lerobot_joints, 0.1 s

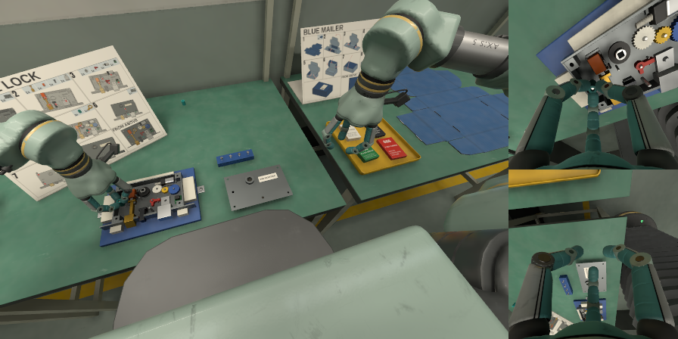R joints 105 71 -93 130 -119 118 56, 352 -331 169, 0 0 -100, -81 59 0, 35, tips 0 -26 147, 22 13 147, -22 13 147. L joints 93 54 -104 116 -121 95 -57, 427 266 48, -3 0 -100, -2 -100 0, 10, tips 0 13 146, 12 -7 146, -11 -6 146. Torso joints 313. Base. Camera 94 -21 537, 54 -17 -82, -29 -96 0
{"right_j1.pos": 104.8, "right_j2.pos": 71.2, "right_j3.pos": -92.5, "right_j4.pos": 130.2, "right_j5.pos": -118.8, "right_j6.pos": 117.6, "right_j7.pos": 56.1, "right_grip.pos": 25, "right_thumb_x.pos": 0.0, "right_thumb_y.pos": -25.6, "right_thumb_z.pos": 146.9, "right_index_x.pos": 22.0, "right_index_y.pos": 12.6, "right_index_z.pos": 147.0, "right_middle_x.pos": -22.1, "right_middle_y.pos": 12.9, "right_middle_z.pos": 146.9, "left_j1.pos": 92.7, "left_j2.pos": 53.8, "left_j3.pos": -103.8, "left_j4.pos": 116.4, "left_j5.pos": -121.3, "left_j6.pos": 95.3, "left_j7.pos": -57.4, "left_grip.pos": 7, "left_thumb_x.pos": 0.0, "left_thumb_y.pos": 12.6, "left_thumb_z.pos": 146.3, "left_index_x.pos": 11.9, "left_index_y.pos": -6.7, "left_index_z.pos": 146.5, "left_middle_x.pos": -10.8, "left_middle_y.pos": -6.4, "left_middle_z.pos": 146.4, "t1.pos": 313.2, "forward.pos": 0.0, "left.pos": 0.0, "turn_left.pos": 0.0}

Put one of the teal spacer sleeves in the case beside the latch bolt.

{"right_j1.pos": 104.8, "right_j2.pos": 71.2, "right_j3.pos": -92.5, "right_j4.pos": 130.2, "right_j5.pos": -118.8, "right_j6.pos": 117.6, "right_j7.pos": 56.1, "right_grip.pos": 25, "right_thumb_x.pos": 0.0, "right_thumb_y.pos": -25.6, "right_thumb_z.pos": 147.0, "right_index_x.pos": 22.7, "right_index_y.pos": 13.1, "right_index_z.pos": 146.8, "right_middle_x.pos": -22.1, "right_middle_y.pos": 12.6, "right_middle_z.pos": 147.3, "left_j1.pos": 92.7, "left_j2.pos": 53.8, "left_j3.pos": -103.8, "left_j4.pos": 116.4, "left_j5.pos": -121.3, "left_j6.pos": 95.3, "left_j7.pos": -57.5, "left_grip.pos": 8, "left_thumb_x.pos": 0.0, "left_thumb_y.pos": 14.1, "left_thumb_z.pos": 146.3, "left_index_x.pos": 13.4, "left_index_y.pos": -7.2, "left_index_z.pos": 146.5, "left_middle_x.pos": -12.4, "left_middle_y.pos": -6.9, "left_middle_z.pos": 146.4, "t1.pos": 313.1, "forward.pos": 0.0, "left.pos": 0.0, "turn_left.pos": 0.0}
